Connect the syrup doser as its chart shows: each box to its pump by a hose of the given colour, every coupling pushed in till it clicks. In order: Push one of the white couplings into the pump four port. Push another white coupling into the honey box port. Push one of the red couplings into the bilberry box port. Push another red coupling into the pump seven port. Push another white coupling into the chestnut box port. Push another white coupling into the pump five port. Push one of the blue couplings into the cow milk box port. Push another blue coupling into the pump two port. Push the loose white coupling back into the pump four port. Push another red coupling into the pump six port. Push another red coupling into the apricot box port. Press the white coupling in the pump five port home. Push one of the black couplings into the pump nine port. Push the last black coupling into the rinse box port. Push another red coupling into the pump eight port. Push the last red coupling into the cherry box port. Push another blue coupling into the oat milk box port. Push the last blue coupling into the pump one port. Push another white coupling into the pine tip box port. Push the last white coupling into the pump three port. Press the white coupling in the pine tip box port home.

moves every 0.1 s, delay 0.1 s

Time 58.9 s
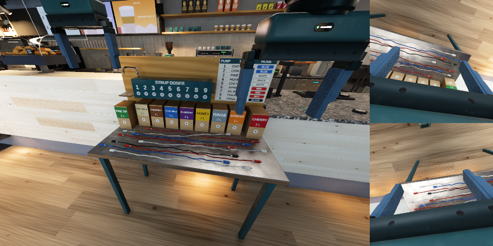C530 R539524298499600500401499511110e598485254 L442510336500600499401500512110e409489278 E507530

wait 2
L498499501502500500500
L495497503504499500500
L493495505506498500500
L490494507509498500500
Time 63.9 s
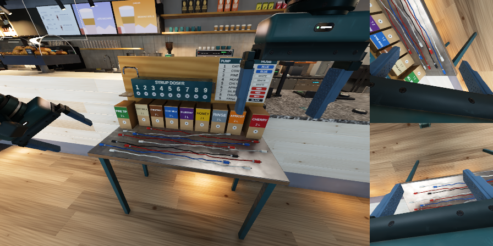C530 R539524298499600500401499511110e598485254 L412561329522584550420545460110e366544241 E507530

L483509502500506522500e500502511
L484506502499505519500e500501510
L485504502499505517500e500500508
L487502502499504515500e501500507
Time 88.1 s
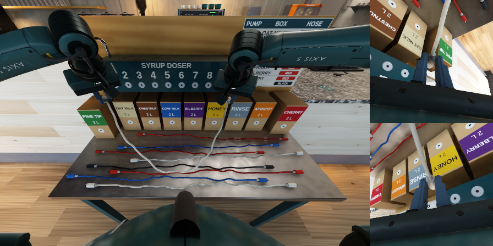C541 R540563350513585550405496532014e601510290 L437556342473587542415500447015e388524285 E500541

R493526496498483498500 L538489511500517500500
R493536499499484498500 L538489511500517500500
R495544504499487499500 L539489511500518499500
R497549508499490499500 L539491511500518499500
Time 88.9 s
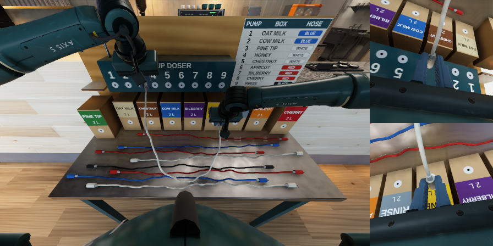C541 R537598355500587550400500500014e600528298 L469551355498587549400500496015e405523299 E500541

R500535511 L505526522
R500523507 L500519515
R500511503 L499510507501500500500
R500503501
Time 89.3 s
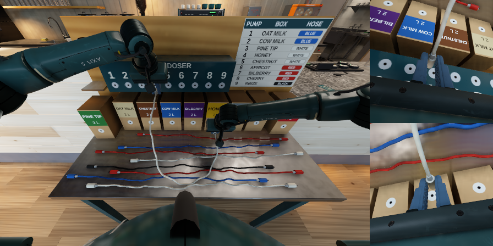C541 R537612359500587550400500500014e597534300 L472561364500587549400500500015e407528301 E500541

L499501500
hold
hold
hold
hold
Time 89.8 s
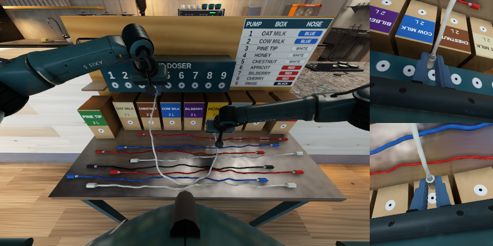C541 R537612359500587550400500500014e597534300 L472562364500587549400500500015e407528301 E500541

hold
R504499510502499500500 L494499507501500500500
R507498519504499500500 L489499515
R508498521503500500500 L488499518501500500500
R505498519503500500500 L491499516
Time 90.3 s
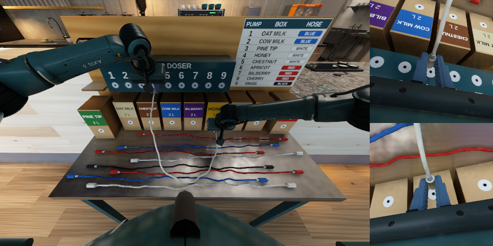C541 R539611365500585553400500500014e597535300 L468561369500586550400500500015e407528301 E500541

R503499515 L495499513501501500500
R501500512 L499500511
R500499510 L500500510
R500499511 L500500510
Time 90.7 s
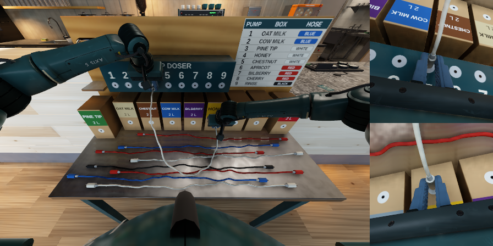C541 R540611371500584554400500500014e596536302 L467561374500586551400500501015e408529302 E500541

R500499513 L500501512
R500499515 L500501514
L500501513
R501499510
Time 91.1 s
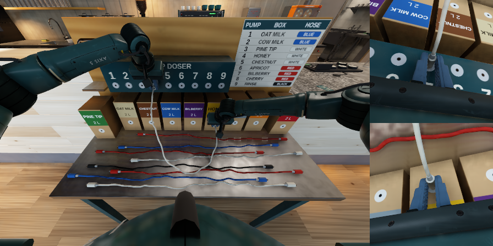C541 R540611373500585553400500500014e594536303 L467561376500587549400499501015e410529303 E500541

hold
hold
L500501509
R501499506 L500501506
R501500500 L500501500
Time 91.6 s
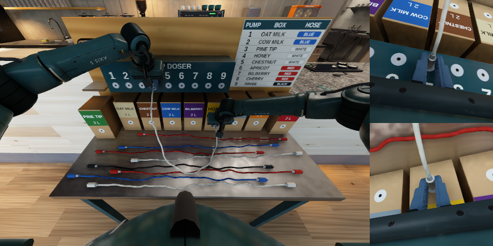C541 R540611373500585553400500500014e595536303 L467561376500587550400499501015e410529303 E500541

R500500497 L500500498
L500500498
L500500498
hold
hold
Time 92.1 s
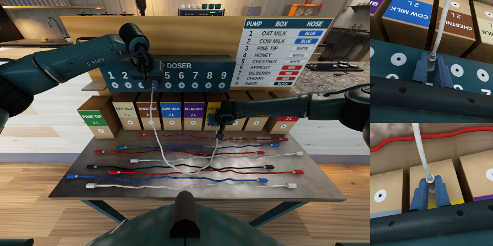C541 R540611372500583555400500500014e596536301 L467561375500586552400500501015e408529302 E500541

R500500498499500500512 L500500498500500500511
hold
L500500500
L500500501
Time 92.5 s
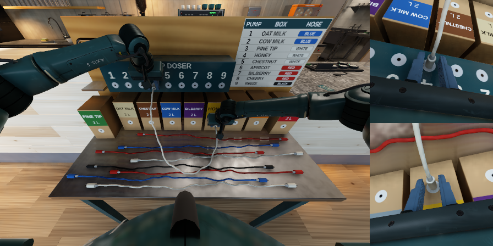C541 R540611372500584554400500500026e595536301 L467561375500586552400500501026e408529302 E500541

hold
R501500501
hold
hold
